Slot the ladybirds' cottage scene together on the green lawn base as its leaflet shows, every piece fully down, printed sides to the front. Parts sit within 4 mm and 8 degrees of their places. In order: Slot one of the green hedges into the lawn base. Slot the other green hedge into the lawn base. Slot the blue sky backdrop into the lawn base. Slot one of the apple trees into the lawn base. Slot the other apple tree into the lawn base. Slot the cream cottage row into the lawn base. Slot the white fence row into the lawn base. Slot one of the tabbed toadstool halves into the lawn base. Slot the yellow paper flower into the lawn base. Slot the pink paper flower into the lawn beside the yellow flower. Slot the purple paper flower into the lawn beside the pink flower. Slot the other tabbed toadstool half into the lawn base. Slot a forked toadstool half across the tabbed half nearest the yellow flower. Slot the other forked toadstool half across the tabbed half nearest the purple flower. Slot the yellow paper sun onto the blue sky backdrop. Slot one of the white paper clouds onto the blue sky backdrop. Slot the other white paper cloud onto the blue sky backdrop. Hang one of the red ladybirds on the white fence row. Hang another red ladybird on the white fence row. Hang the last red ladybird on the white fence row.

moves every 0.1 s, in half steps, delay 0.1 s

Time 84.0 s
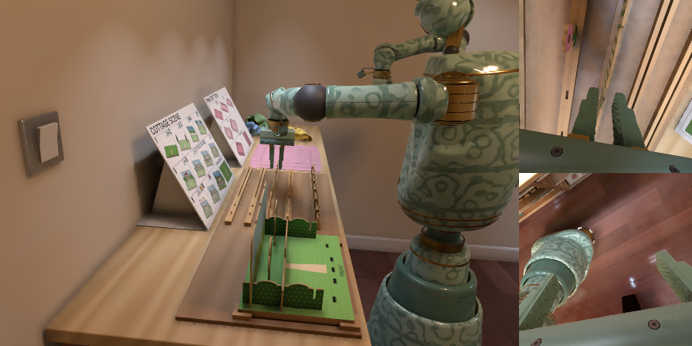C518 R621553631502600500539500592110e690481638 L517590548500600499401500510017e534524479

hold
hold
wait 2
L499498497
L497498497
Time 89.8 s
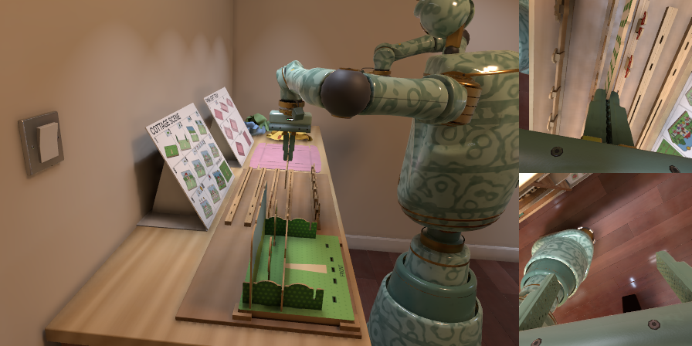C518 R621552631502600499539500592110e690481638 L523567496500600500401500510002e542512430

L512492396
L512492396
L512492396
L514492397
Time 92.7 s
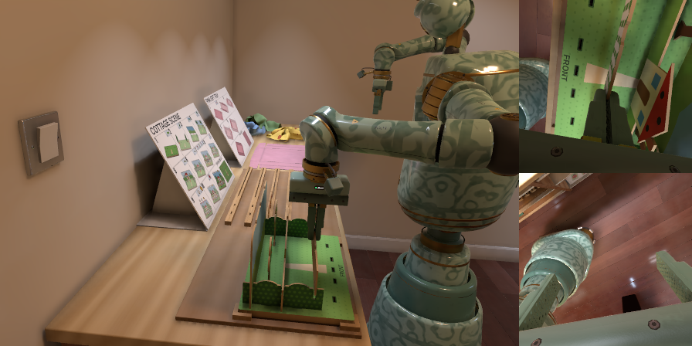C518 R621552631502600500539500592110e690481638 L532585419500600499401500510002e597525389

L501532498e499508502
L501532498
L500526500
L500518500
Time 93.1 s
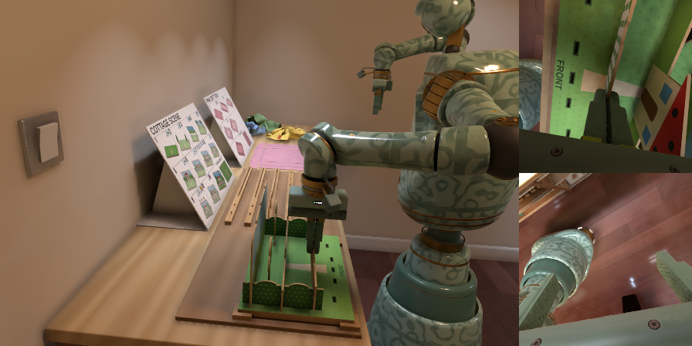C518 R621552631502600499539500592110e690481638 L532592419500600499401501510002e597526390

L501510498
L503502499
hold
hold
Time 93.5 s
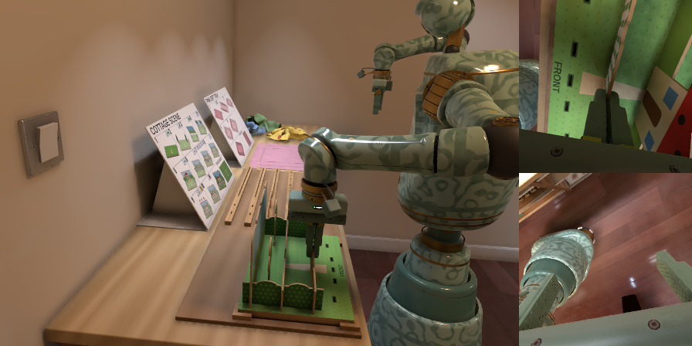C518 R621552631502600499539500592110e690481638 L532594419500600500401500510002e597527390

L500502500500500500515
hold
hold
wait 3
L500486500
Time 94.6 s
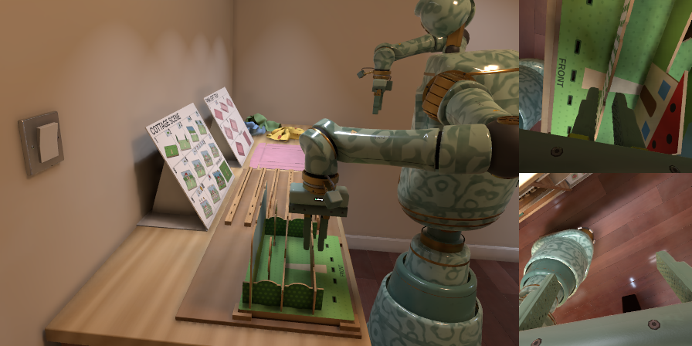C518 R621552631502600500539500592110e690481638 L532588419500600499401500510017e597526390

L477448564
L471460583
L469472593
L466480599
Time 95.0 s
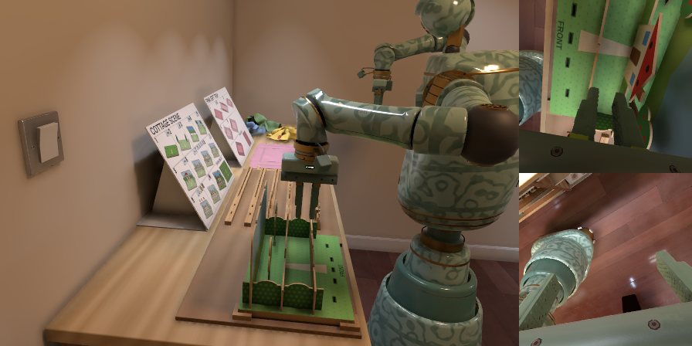C518 R621552631502600500539500592110e690481638 L528577432500600499401500510017e587521392

L466484599
L465488596
L466490599
L466498599e422478560
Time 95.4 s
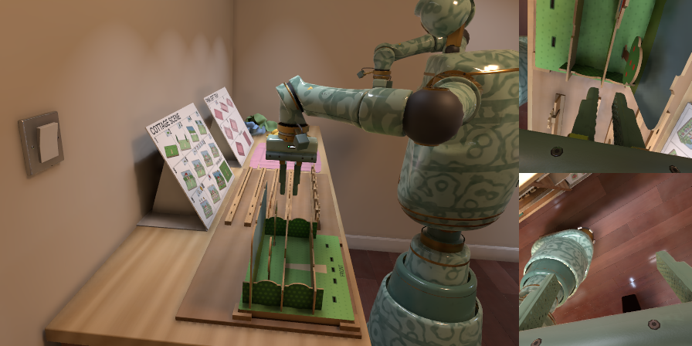C518 R621552631502600500539500592110e690481638 L520573453500600499401500510017e568516401

L465506596e425476568
L470520581
L478536562
L487550536
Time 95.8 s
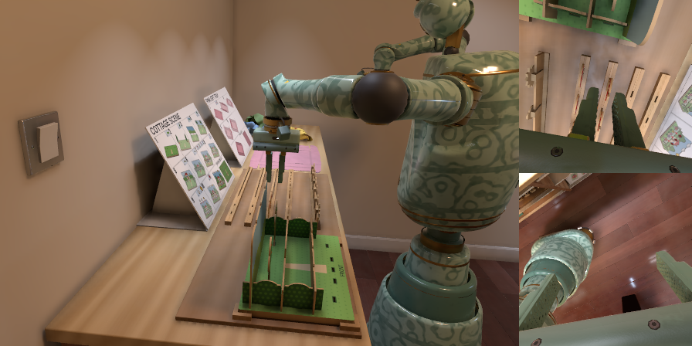C518 R621553631502600500538500592110e690481638 L513575474500600499401501510017e552512415

L494556513
L499548502
L499530497
L499514497
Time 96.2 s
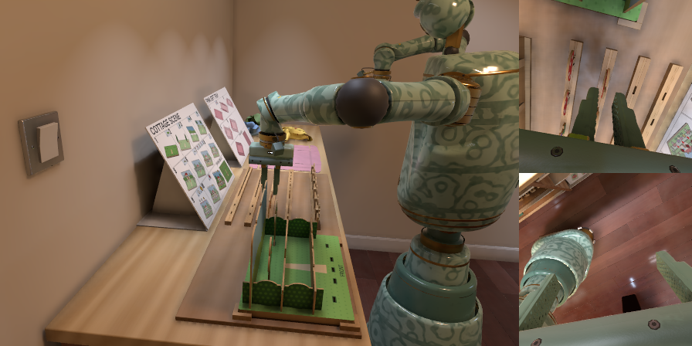C518 R621552631502600500539500592110e691481638 L511586479500600499401500510017e547516420

L501504498
hold
hold
L502508501
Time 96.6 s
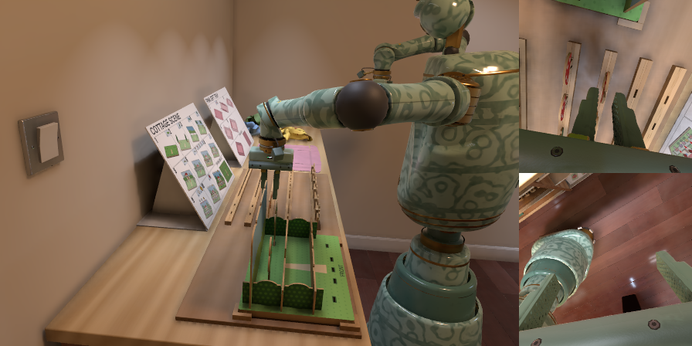C518 R621552631502600500539500592110e691481638 L511588479500600499401500510017e547516420

L502516501
L502524501
L503530499
L500526500
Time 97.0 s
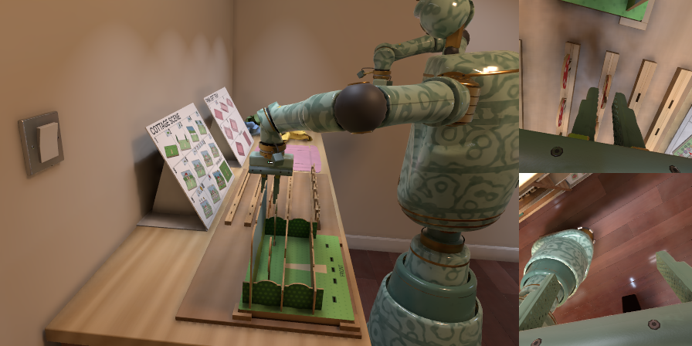C518 R621552631502600499539500592110e691481638 L511593479500600499401500510017e547518420

L500516500
L500506500
hold
hold
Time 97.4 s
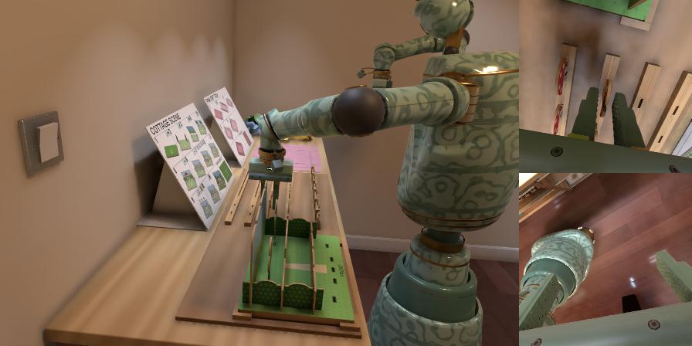C518 R621552631502600500539500592110e691481638 L511596479500600499401500510017e547520421

L503500499500500500483
hold
hold
hold
hold
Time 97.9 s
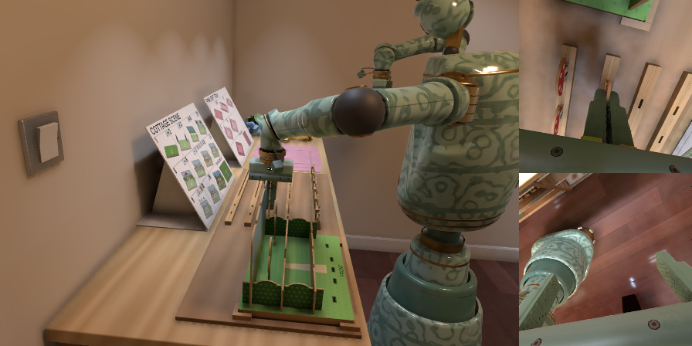C518 R621552631502600500539500592110e691481638 L511596479500600499401500510002e547520421

hold
L500488500
L502472501
L502452501
L501440498
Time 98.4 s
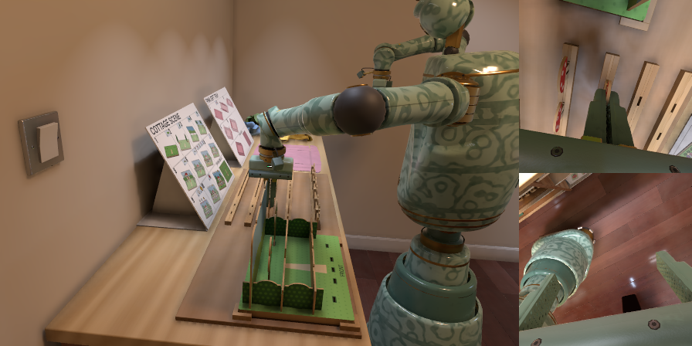C518 R621552631502600499539500592110e690481638 L511593479500600499401500510002e547519420

L502434490
L508438477
L516448452
L524460428
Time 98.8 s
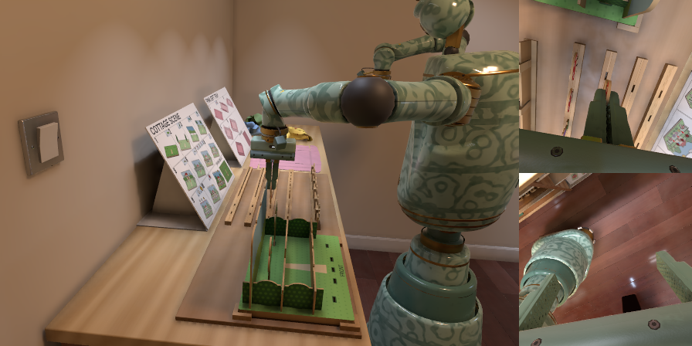C518 R621553631502600499539500592110e690481638 L512579477499600499401499510002e550514417

L530474410
L532486405499500497500
L533492403
L534498401
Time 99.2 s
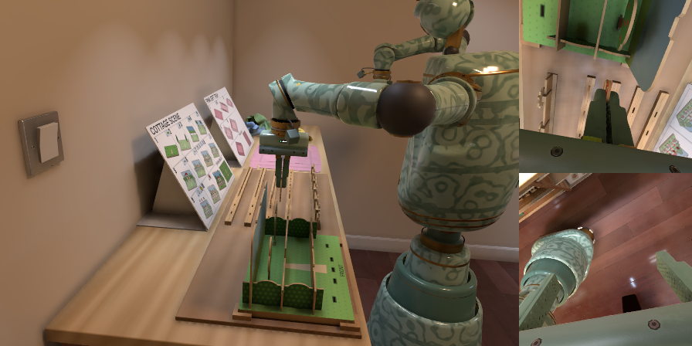C518 R621552631502600499539500592110e691481638 L518573459500600500401500510002e563516404

L534500401
L531500402
L532502400
L534502401
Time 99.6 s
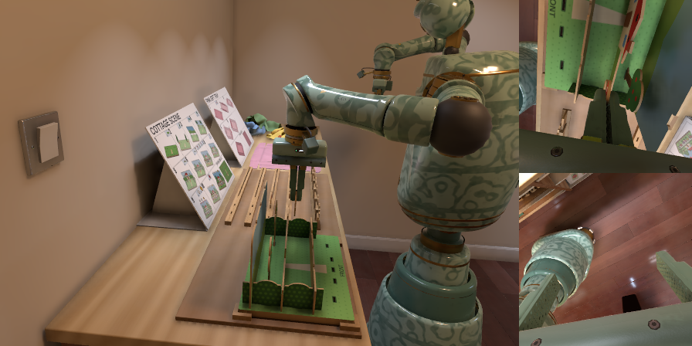C518 R621552631502600499539500592110e691481638 L525573438500600500401500510002e581520394

L534500401e574526484
L534502401e568526488
L533506403e564528493
L530512404
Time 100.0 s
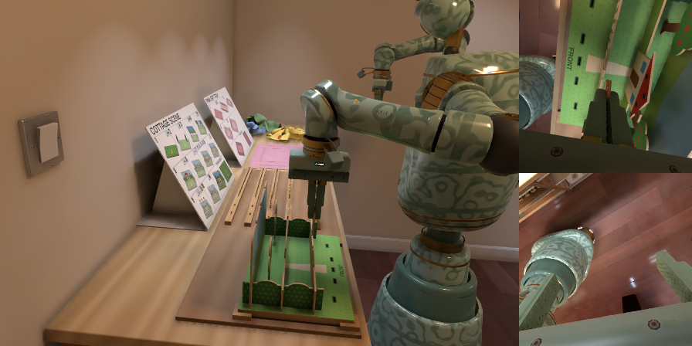C518 R621552631502600499539500592110e691481638 L532573416500600500401500510002e598526389

L528524410
L527536418
L519546445e531530504
L511550470e517530505
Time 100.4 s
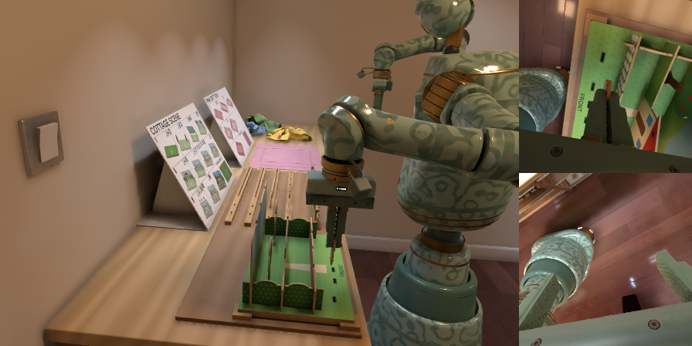C518 R621552631502600499539500592110e690481638 L538578397501600500401501510002e609531389

L503540488e509520504
L502528496
L501514498
hold
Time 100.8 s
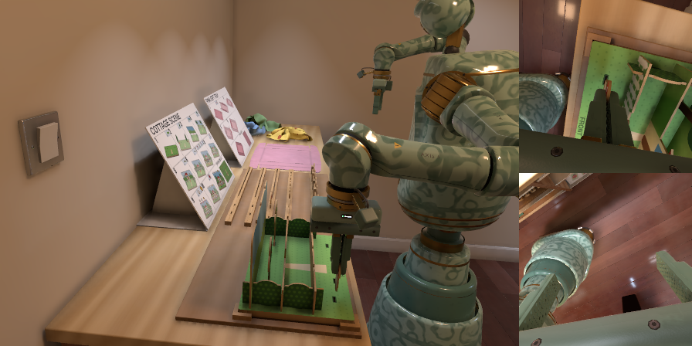C518 R621552631502600500539500592110e690481638 L540587393501600499401501510002e611535390

hold
hold
L499514502
L498526504
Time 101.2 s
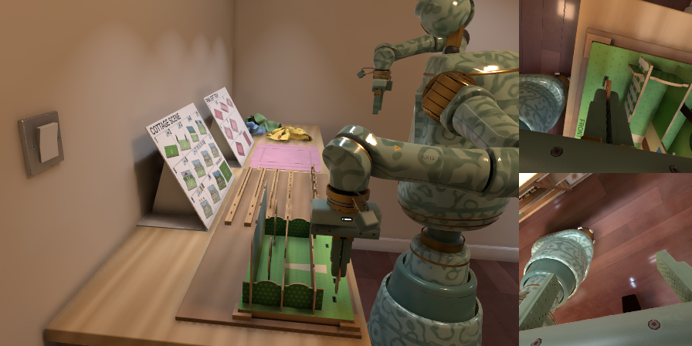C518 R621552631502600500539500592110e690481638 L540588393501600499401501510002e611536390

L498520504
L499510502
L502504501
L504502500
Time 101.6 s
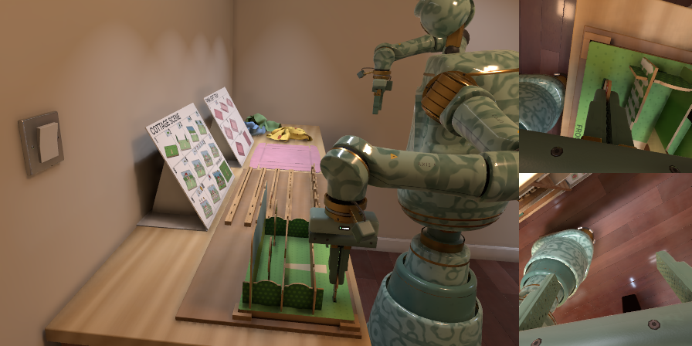C518 R621552631502600500539500592110e690481638 L539592394501600499401501510002e610536390

L504502500
L504500500
L503502499
L500502500
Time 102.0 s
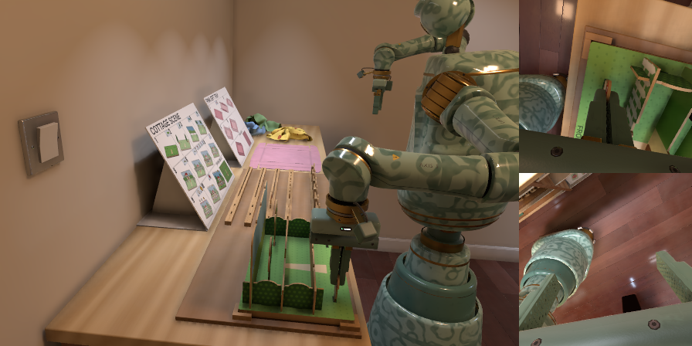C518 R621552631502600500539500592110e690481638 L540592394500600499401500510002e611537390

L500502500
Le499508502
hold
hold
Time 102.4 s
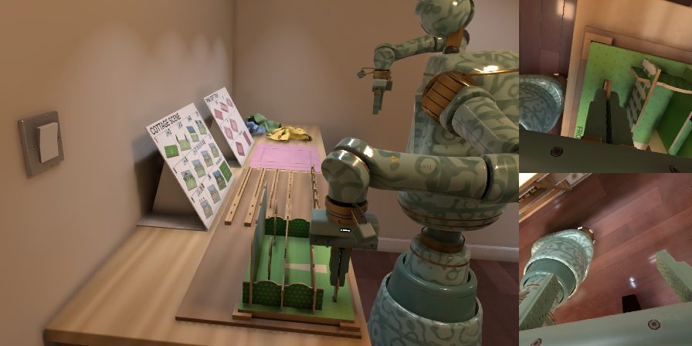C518 R621552631502600499539500592110e690481638 L540593394501600499401501510002e611538390

L501506498
L501510498
L501510498
L501508498
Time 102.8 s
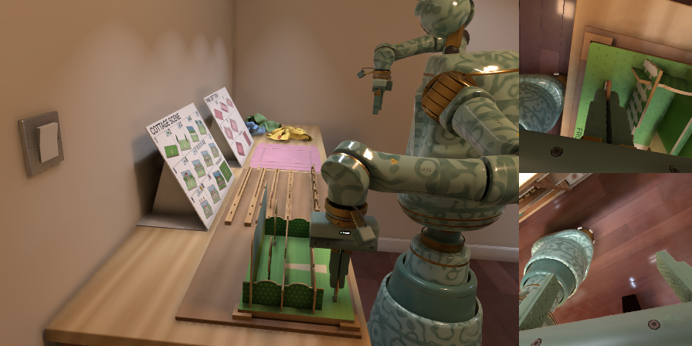C518 R621552631502600499539500592110e690481638 L540594394501600500401501510002e611538391

hold
L501502498
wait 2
L501500498500500500515
hold
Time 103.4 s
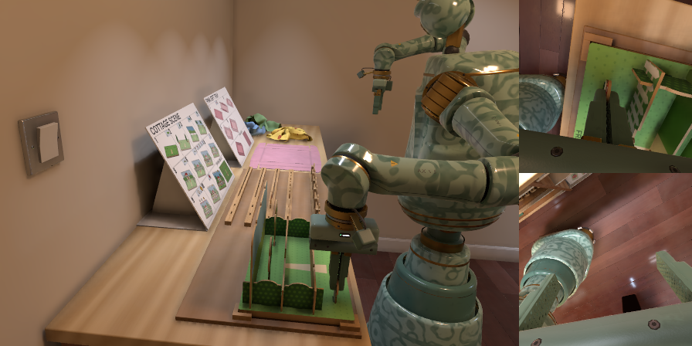C518 R621552631502600499539500592110e690481638 L540595394501600500401501510002e611538391

hold
hold
hold
hold
L500486500
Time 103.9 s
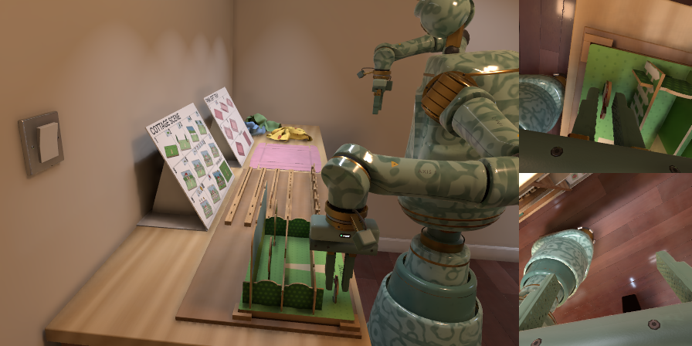C518 R621552631502600500539500592110e690481638 L540595393501600500401501510017e611539391

L501472503
L501456509
L498444519e495482496
L496448546
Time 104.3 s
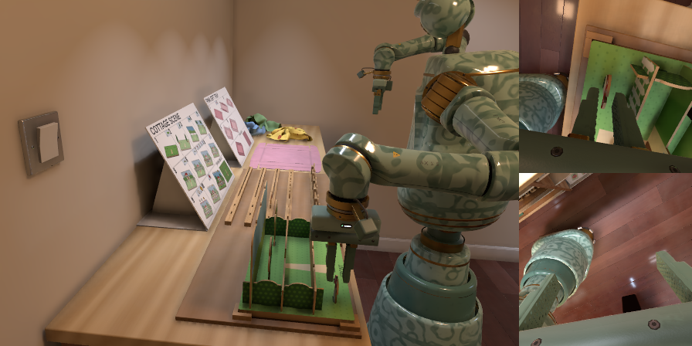C518 R621552631502600500539500592110e690481638 L540589394500600500401500510017e611536390

L491458572
L489474591
L491486603e459482500
L489494606e452484501
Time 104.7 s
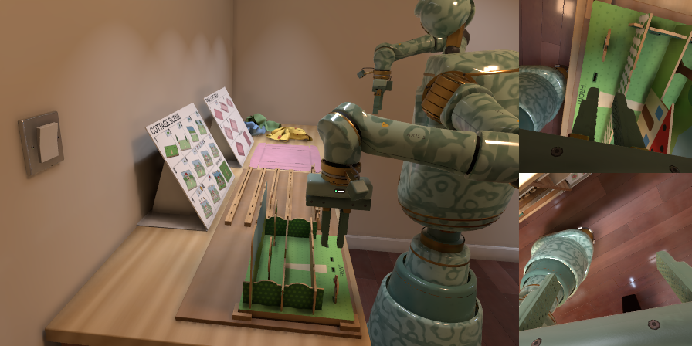C518 R621552631502600500539500592110e690481638 L538580408500600499401500510017e607530389

L489500606e441480505
L490504609e431476509
L488504608e424474515
L490504609
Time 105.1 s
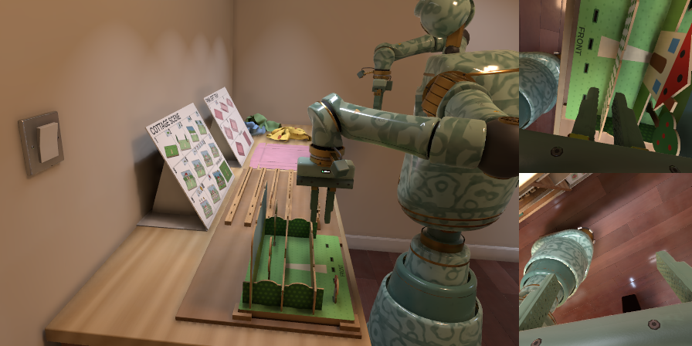C518 R621552631502600500539500592110e690481638 L536579432500600499401500510017e594526390

L488502608
L489504606
L490506609
L490504609
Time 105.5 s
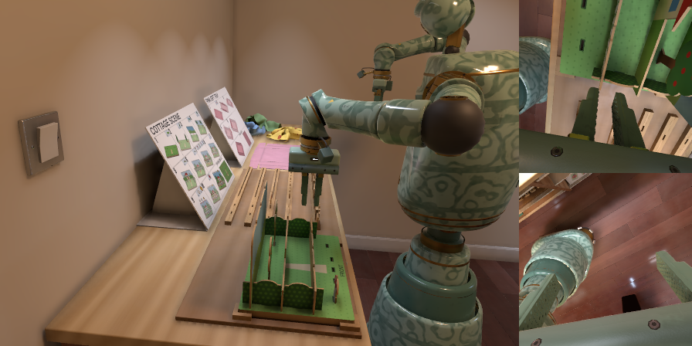C518 R621552631502600500539500592110e690481638 L534580455500600499401500510017e574519397

L488502608e409470570
L488504608e413466582
L489504606e422476586
L489502606e431484590
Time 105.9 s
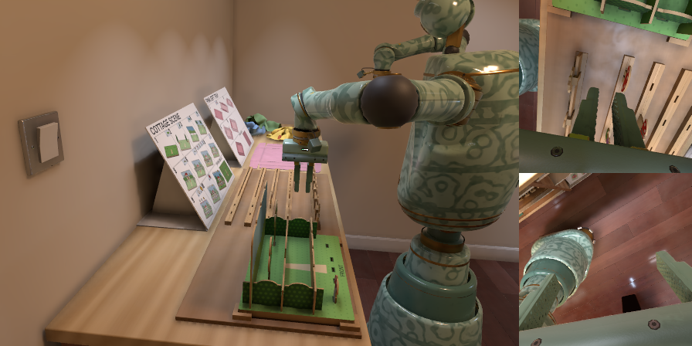C518 R621552631502600500539500592110e690481638 L531582479501600499401501510017e554512413

L488502608e438484600
L490506609501500503500
L491510607
L489512591
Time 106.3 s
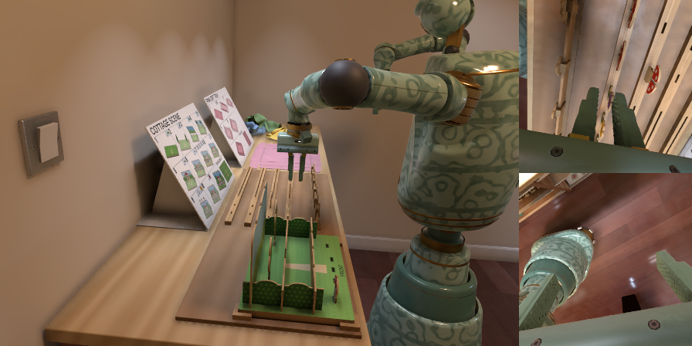C518 R621552631502600500539500592110e690481638 L529583502500600499401500510017e540509435

L490512574
L495514548
L497514527
L497508512
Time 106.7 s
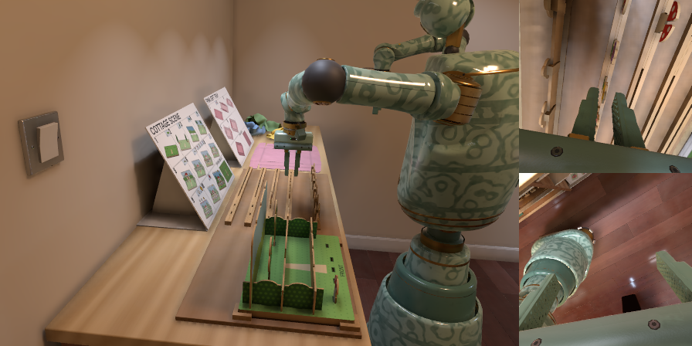C518 R621552631502600500539500592110e690481638 L528586518500600499401500510017e534510451

hold
L500500500
hold
hold
L503508499
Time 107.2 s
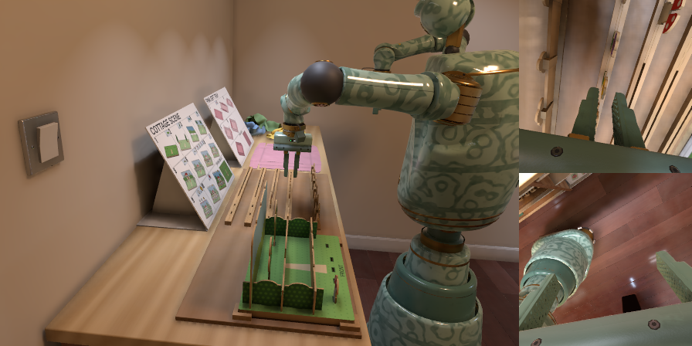C518 R621552631502600500539500592110e690481638 L527587520500600499401500510017e534511452

L504516500501500498500
L503526499
L500532500
L500530500
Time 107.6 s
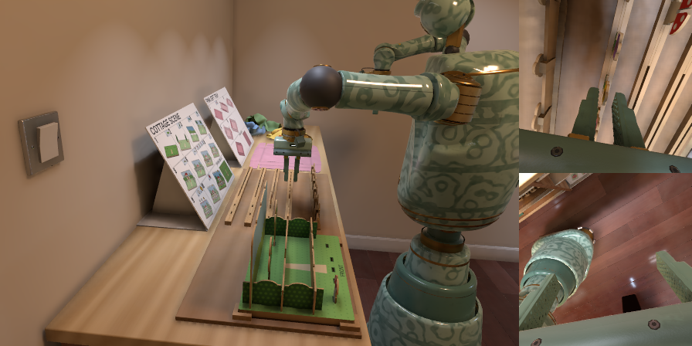C518 R621552631502600499539500592110e690481638 L528592520501600499401501510017e534513453

L500520500
hold
hold
hold
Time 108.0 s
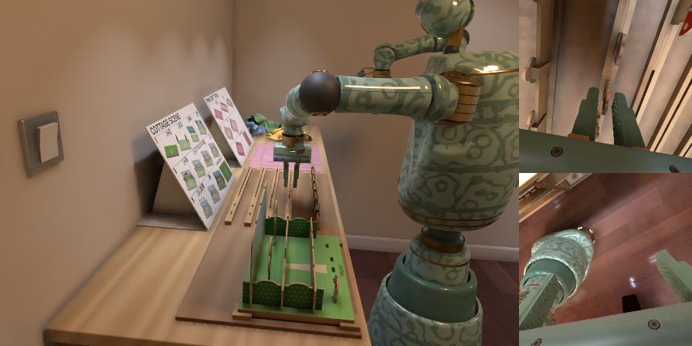C518 R621552631502600500539500592110e690481638 L528595520501600499401501510017e533516453

L501500498500500500483
hold
hold
hold
hold
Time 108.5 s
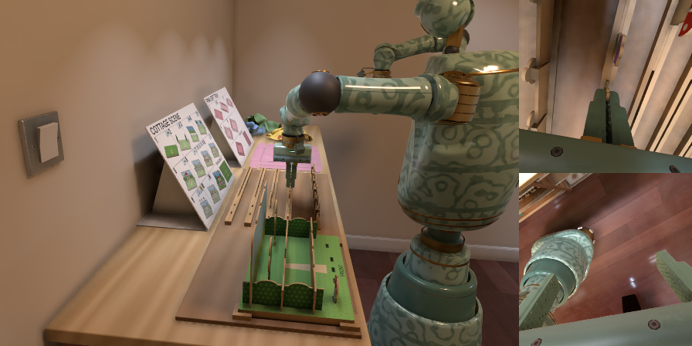C518 R621552631502600499539500592110e690481638 L528595520501600499401501510003e533516453

hold
L500488500
L502472501
L502452501
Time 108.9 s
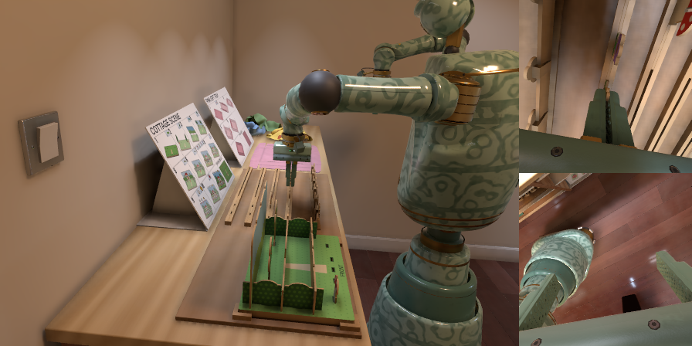C518 R621552631502600499539500592110e690481638 L528594520501600500401501510003e534515453

L501438498
L502434490
L504436480
L506448455
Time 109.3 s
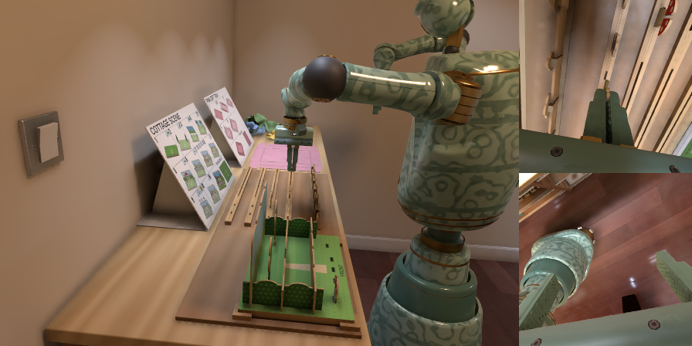C518 R621552631502600499539500592110e690481638 L528580519500600500401500510003e535508450

L509460428
L512474411
L514486402
L513496399
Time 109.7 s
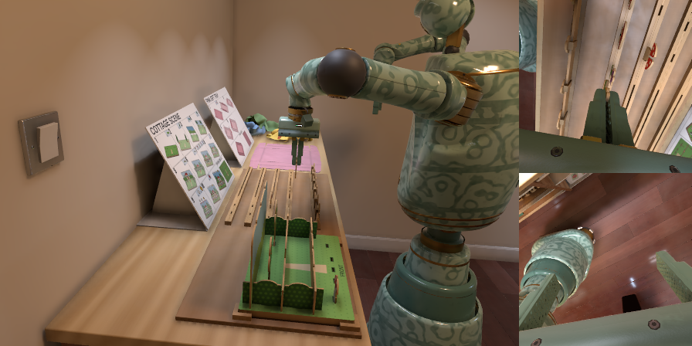C518 R621552631502600499539500592110e690481638 L530572503500600500401500510003e540504435

L514500397
L514502397
L514504397
L515502400
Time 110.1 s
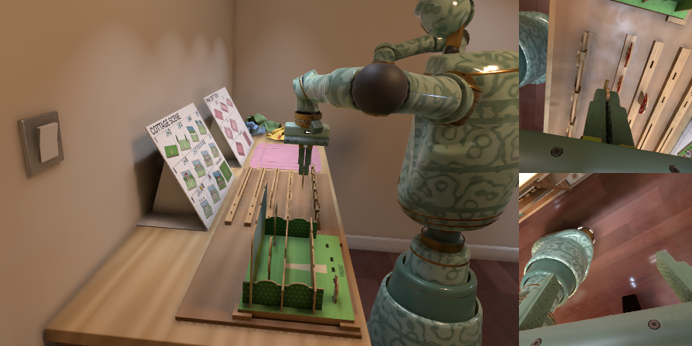C518 R621552631502600499539500592110e690481638 L533572480500600500401500510003e553509414

L515502400
L514504397
L514504397
L514502395
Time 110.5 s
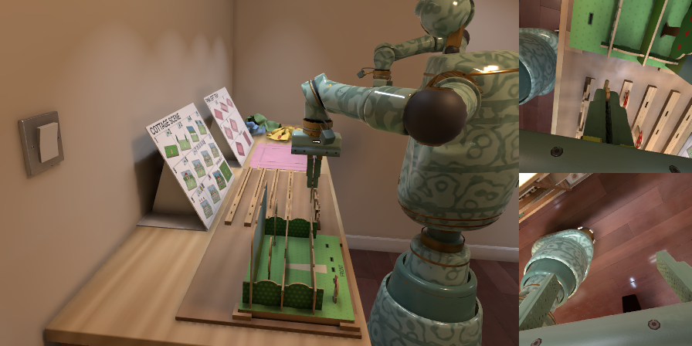C518 R621552631502600499539500592110e690481638 L536573458500600500401500511003e571517399

L514502397e590544467
L514504397e584546477
L513504399e579540484
L514506397e574536490
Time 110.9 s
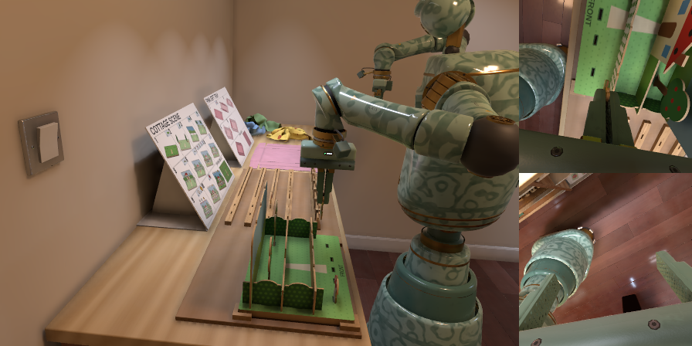C518 R621552631502600499539500592110e690481638 L539573436500600500401500511003e591526391

L515512398
L513524403
L512534411e546532504
L509544434e534538508
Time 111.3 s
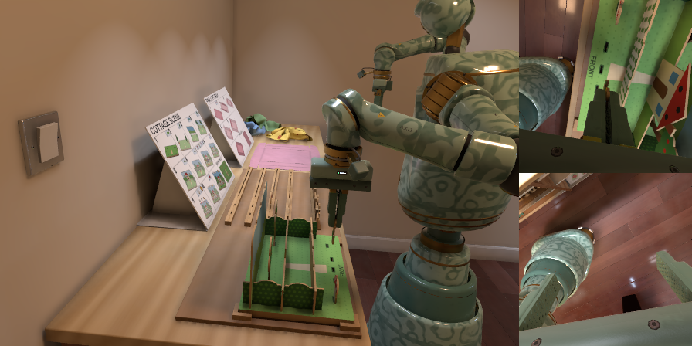C518 R621552631502600499539500592110e690481638 L542577415501600500401501510003e606534390

L507550459e522536509
L502542479e512526507
L501528494e507518505
L501514498
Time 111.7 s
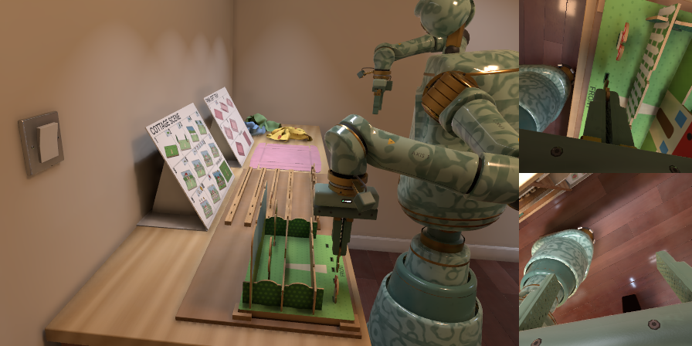C518 R621552631502600499539500592110e690481638 L543586408501600500401501510003e611541391

hold
hold
hold
L499512502
L497524501
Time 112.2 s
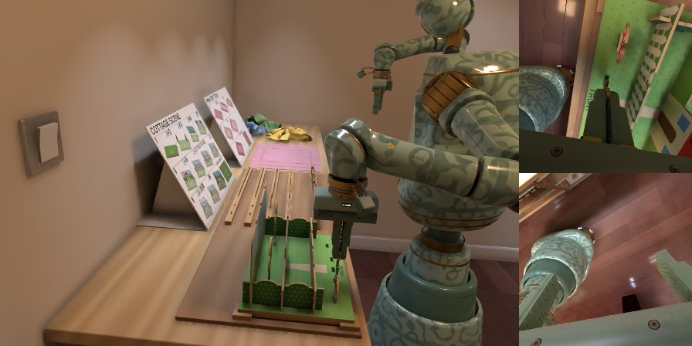C518 R621552631502600500539500592110e690481638 L543587408501600499401501510003e612542392

L498520499501500503500
L500508500
L502502501
L504502502
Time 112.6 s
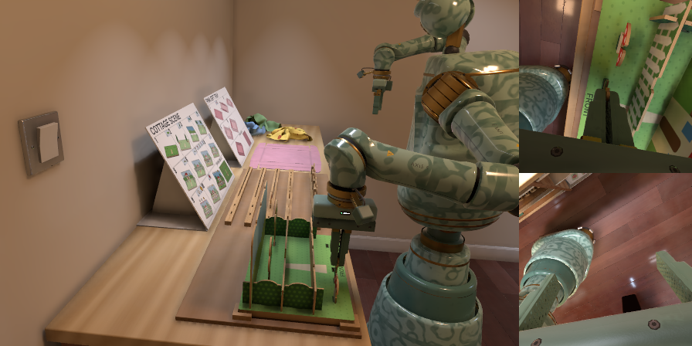C518 R621552631502600500539500592110e690481638 L542591408500600500401500510003e612544392

L504502500
hold
L503502499
L500504500
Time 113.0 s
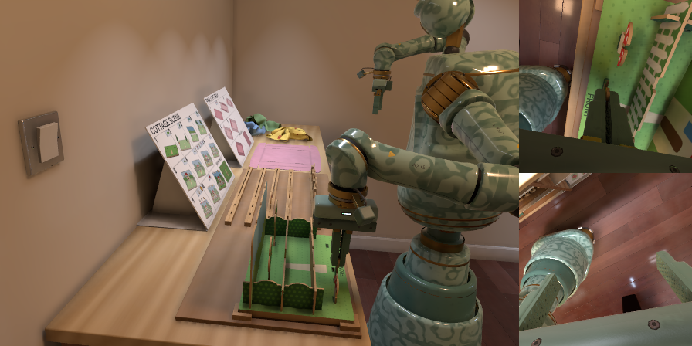C518 R621552631502600500539500592110e690481638 L543592408499600500401499510003e613545393

hold
hold
hold
L501506498
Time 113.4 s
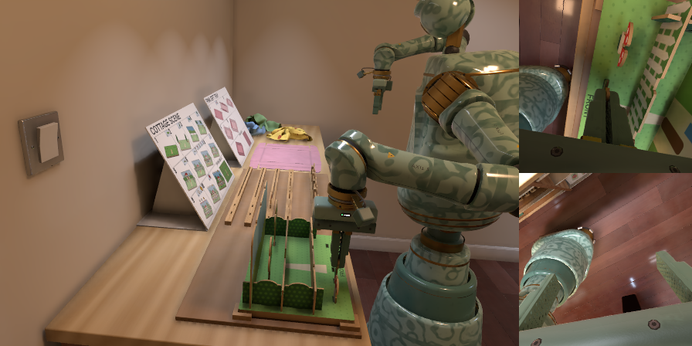C518 R621552631502600500539500592110e690481638 L543592408500600500401500510003e613544393

L501510498
L500510500e498510504
L501508498e498510504
L501504498
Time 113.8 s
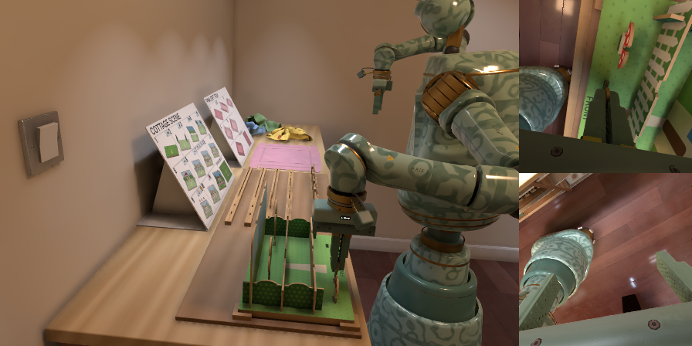C518 R621552631502600499539500592110e690481638 L543594408500600500401500510003e613546393

hold
L501502498498500499500
hold
L501502498500500500514
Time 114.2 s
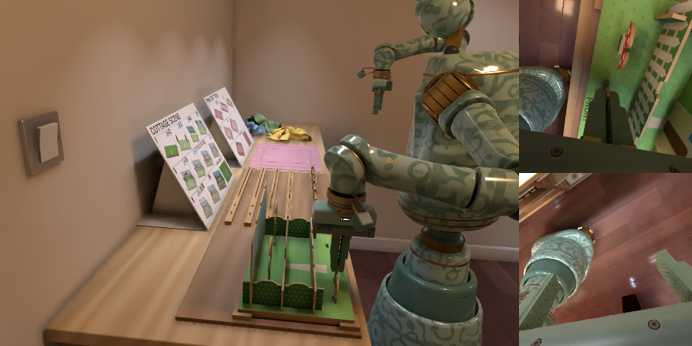C518 R621552631502600499539500592110e690481638 L543594408500600500401500510003e613546393

hold
L500500500
hold
hold
